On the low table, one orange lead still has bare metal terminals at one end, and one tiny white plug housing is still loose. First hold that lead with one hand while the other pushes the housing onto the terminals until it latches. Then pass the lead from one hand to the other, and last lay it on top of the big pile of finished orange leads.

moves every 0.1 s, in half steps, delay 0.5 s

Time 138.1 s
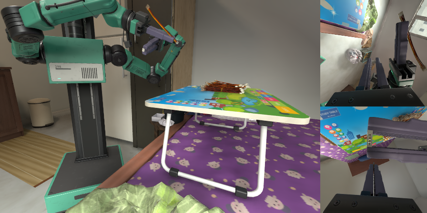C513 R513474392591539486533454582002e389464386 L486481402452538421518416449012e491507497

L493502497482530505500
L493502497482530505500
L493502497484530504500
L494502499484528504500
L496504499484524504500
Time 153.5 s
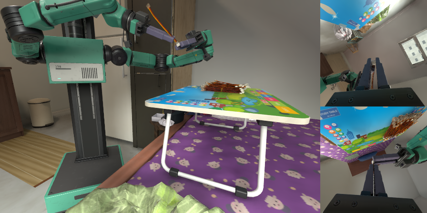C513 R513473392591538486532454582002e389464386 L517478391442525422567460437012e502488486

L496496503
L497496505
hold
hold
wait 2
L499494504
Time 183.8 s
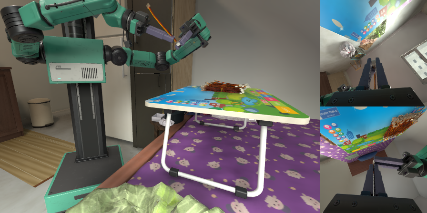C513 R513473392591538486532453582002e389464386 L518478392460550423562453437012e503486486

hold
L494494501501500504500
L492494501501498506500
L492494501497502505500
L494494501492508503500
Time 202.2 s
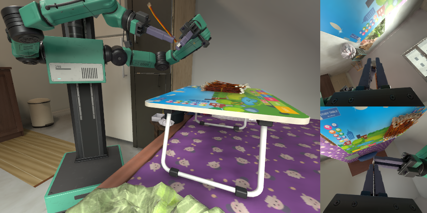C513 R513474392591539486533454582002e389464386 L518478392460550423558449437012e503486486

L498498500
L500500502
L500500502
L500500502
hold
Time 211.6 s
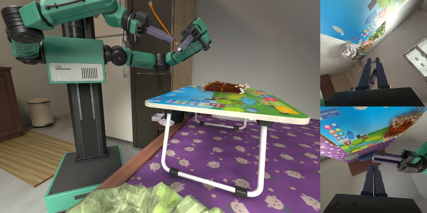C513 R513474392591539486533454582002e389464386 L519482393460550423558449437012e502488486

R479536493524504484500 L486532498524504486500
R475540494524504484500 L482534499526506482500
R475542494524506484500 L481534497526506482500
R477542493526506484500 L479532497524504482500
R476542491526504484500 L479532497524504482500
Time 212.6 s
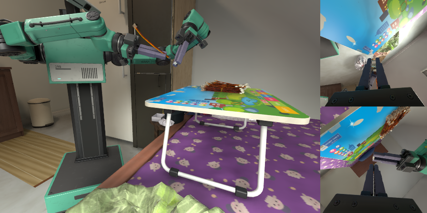C513 R506488389597524489525426562002e379477377 L515495391469577445548462421012e504479483

R477540493524506482500 L479532495526504484500
R479542495524506484500e476592542 L479530495524504482500
R479542493526506484500e477590552 L481530495524506482500
R479542493526506482500e476580554 L481532493524506484500
R479540493524506482500e478566554 L479530493524506484500
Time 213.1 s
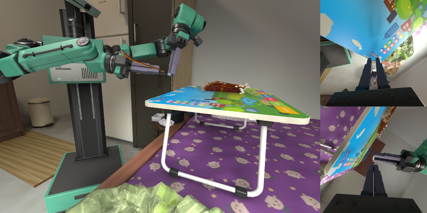C513 R500500387599511488515410541002e371498376 L510504390480592467538477411012e504469477

R481532495518506487500e484548545 L483524494518504487500
R486522498513504490500e488530532 L487516496513502490500
R492510501507502495500e496514517
Re501504506 L496500501
hold
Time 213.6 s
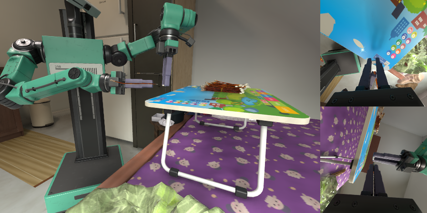C513 R494512385599499484502402517002e363521387 L505514388494599492531494405012e502457466

hold
R498498500
hold
L498498502
R500502500 L500502502
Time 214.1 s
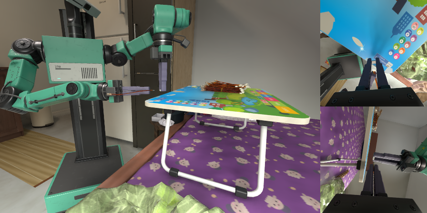C513 R492516384598495481496400509002e361529395 L503517387500600500529500404012e500454459

R500506500 L500506500
R500508500 L500508500
R500508500 L500508500
R500508500e503504506 L500508500
R500508500e503504508 L500506500
R498504500500500498500
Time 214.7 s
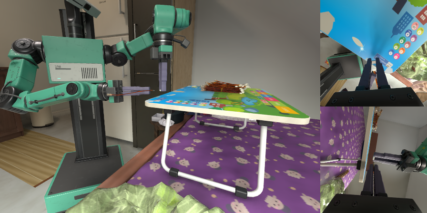C513 R492517384598495481496400509002e361528395 L503517387500600500529500404012e500454459

L498500502
hold
hold
L492498497
L483498496502502500500e499502490
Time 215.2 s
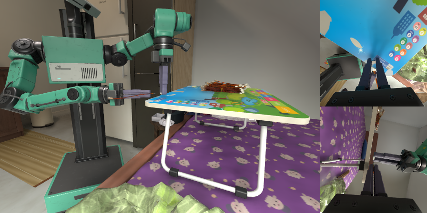C513 R493520383598495481496400509002e361529396 L504520386500600500529500404012e500454458

L481496497
L483496496500500500500
L486496498
L490498497
L494498499
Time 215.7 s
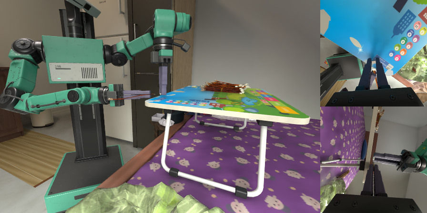C513 R493520384598494481496400509002e361529396 L503520386500600500529500404012e500454458

hold
hold
hold
hold
hold
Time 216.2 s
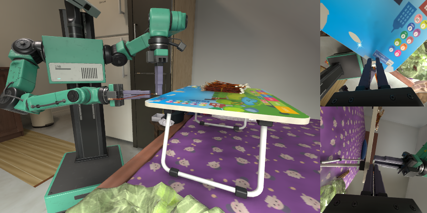C513 R492520383598494481496400509002e361529396 L500520385500600500529500404012e499454457

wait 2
L498496502
L498492502
L496492501
L496492499
L496494499
L494496501
L492498501
L492498499
hold
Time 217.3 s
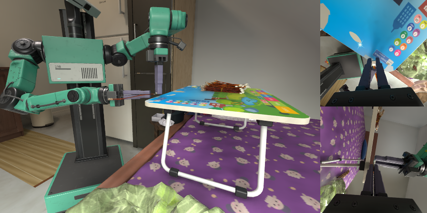C513 R493520384598494482496400509002e361529396 L500519385500600500529500404012e499454457

hold
hold
L498502502
L498504502
hold
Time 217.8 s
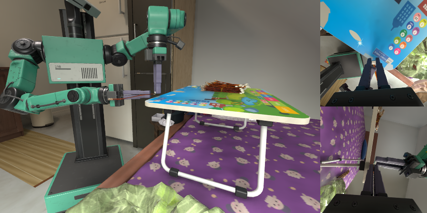C513 R492520383598494481496400509002e361529396 L498519385500600500529500404012e499453456

hold
hold
L498500500
hold
hold
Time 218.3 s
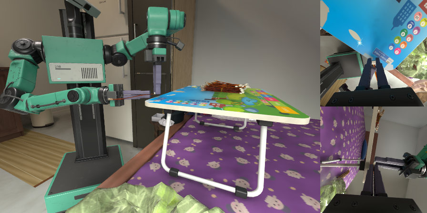C513 R492520383598495481496400509002e361529396 L498520385500600500529500404012e499453456

R498496502 L498500502
hold
hold
L498498500493500497500
L498498500487500496500
L498498502490500497500
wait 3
L498500502515500504500
L498500502527500508500
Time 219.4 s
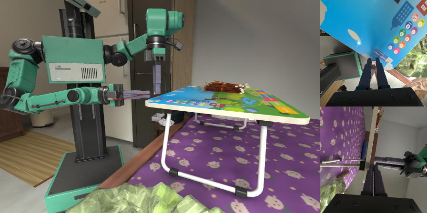C513 R492520384598494482496400509002e361529396 L498520385502600494529494404012e500454459

L496500499519500505500
L496498501506500501500
hold
L498498502
hold
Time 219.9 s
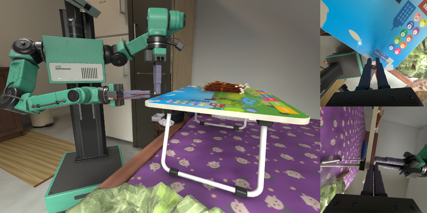C513 R493520384598495481496400509002e361529396 L499520385499600501529502404012e500454458

hold
L498498500493500497500
L500496502485500496500
L503496504490500497500
L505498503
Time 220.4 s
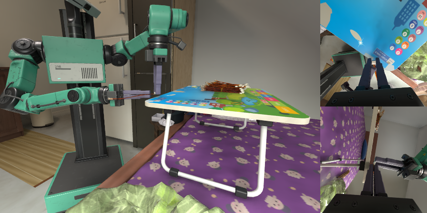C513 R493520384598494481496400509002e361529397 L499519385498600507529507405012e498453452

L502502502
L500506502
L498508502
L496506501
L496504499
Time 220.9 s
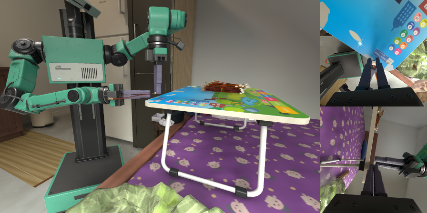C513 R493520384598494482496401509002e361529396 L499519385500600500529501404012e499453457

L494500499
L492498499
hold
L496498501
hold
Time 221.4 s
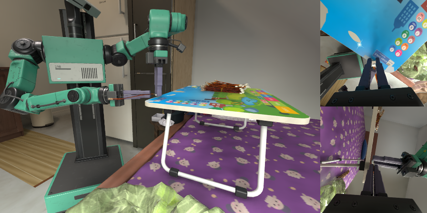C513 R493520384598494481496400509002e361529397 L499521385500600501529501404012e499454456

hold
L497498505
L497498507
L497498505
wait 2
L498498498
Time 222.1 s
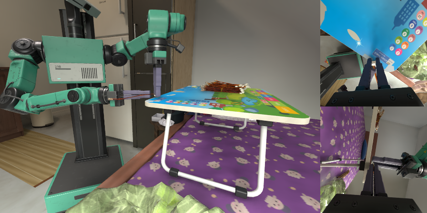C513 R493520384598494481496400509002e361529397 L499522385500600501529501404012e499453456

L499498496
L501498494
L501498494
hold
hold
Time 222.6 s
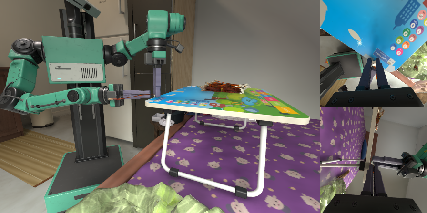C513 R492520384598494482496400509002e361529396 L498522385500600501529501404012e499453457

hold
L498496502
L497496505
L497494505
L498494502
L498494502
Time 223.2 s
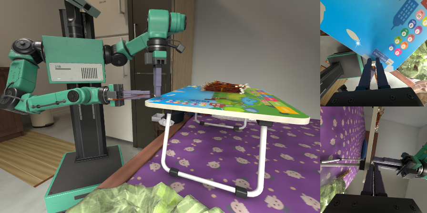C513 R493520383598494481496400509002e361530397 L499522384499600501529501404012e499453455

hold
hold
hold
L498496500
hold
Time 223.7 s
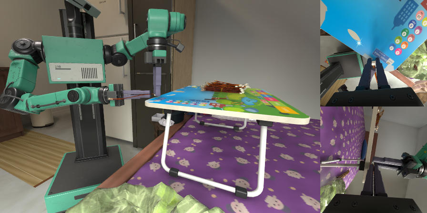C513 R493520384598494482496401509002e361529397 L498521385500600501529501404012e499453456

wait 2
L498498502
L500502502
L503500504
L505498503
L502494502
L500492502
L496492501e502506502
hold
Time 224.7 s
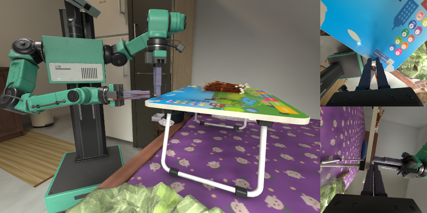C513 R493520384598494481496400509002e361529397 L499521385500600501529501404012e499453456

hold
hold
hold
L496500503
hold
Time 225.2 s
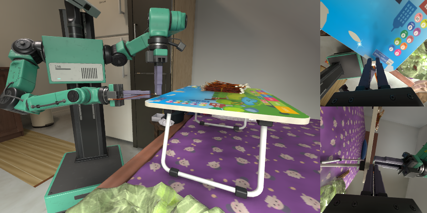C513 R493520384598494481496400509002e361530396 L499520385500600501529501404012e499454456

hold
hold
hold
L496498501
hold
hold
L494498501
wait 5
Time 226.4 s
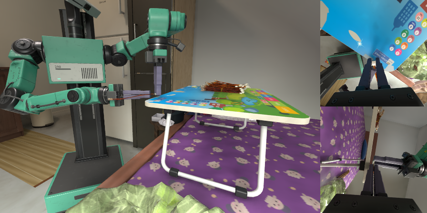C513 R492520384598494481496400509002e361530397 L499520385500600501529501404012e499454456

L496496501
L496494501
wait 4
L498496500
hold
hold
L496496501
hold
hold
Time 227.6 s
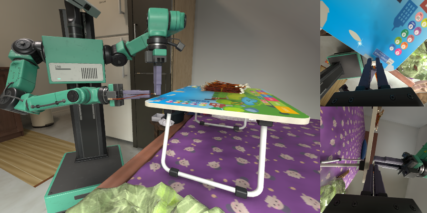C513 R492520384598494481495401509002e361530397 L499520385500600501529501404012e499454456

L496500501
hold
L496500501
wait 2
L492498499498496500500
L490498499498492500500
L490498499499496504500
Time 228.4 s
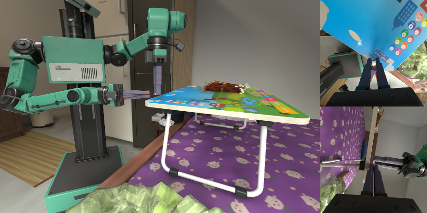C513 R492520383598494481496400509002e361530397 L499520385500600501529501404012e499454456

L492498499497504507500
L494498499497508507500
L494498499498508502500
L494496499502506498500
L494496501501504496500
L494496501501502494500
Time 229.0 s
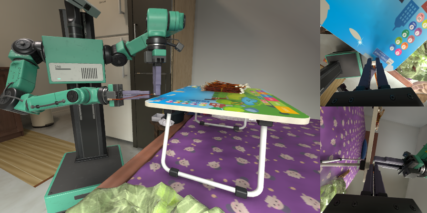C513 R492520383598494481496400509002e361530397 L498520385499600500532500405012e500454457

L494498501501498494500
L494498501502494498500
L492496501500494500500
L494498501499496504500
L494498499497500508500
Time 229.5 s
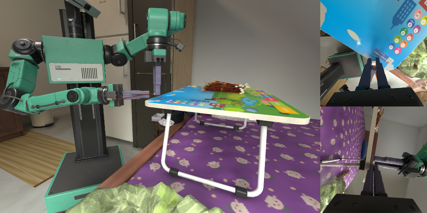C513 R492520383598494481496400509002e361530397 L498520385500600500527500404012e499454456

hold
L494498501498502502500
hold
hold
hold
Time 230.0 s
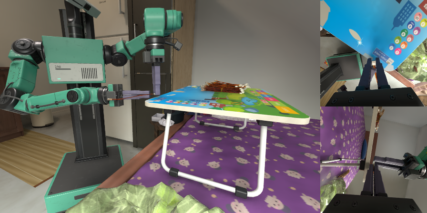C513 R492520383598494481496400509002e361530397 L498520385503600501530500405012e499453456

L492496499
L490496497
L488496498
hold
L488498500
hold
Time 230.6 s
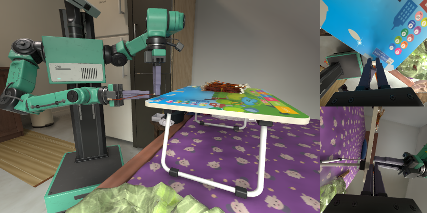C513 R492520383598494481496400509002e361530397 L498520385501600500529500404012e499453456

hold
L490496499
hold
hold
L488496498
